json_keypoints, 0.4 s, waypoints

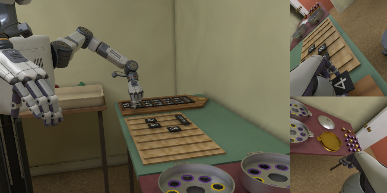R 516 -353 323, 0 0 -100, 100 0 0, 96, tips 15 -12 123, 21 106 124, 4 106 125, -13 107 122, -28 104 102. L 249 565 59, 1 1 -100, -60 80 0, 27, tips 15 -17 124, 15 -74 125, 6 -45 65, -10 -42 58, -22 -42 52. Base. Camera 959 -744 488, -43 87 -25, 90 43 -5
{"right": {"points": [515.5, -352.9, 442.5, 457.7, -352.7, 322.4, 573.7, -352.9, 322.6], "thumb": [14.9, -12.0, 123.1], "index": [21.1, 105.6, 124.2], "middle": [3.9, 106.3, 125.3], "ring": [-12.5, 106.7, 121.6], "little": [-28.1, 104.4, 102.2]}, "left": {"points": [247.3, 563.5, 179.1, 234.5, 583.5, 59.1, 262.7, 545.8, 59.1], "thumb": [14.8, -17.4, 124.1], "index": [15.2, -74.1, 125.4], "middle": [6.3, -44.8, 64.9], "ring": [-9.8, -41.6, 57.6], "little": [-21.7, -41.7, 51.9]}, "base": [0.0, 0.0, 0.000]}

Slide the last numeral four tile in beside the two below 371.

{"right": {"points": [515.8, -352.5, 442.7, 457.9, -352.4, 322.7, 573.9, -352.6, 322.8]}, "left": {"points": [208.1, 581.1, 152.7, 199.1, 594.2, 32.7, 217.8, 568.7, 32.7], "thumb": [15.1, -25.0, 123.1], "index": [16.0, -67.4, 124.5], "middle": [6.3, -44.3, 65.3], "ring": [-9.9, -41.4, 57.7], "little": [-21.4, -41.7, 51.8]}, "base": [0.0, -0.1, 0.000]}
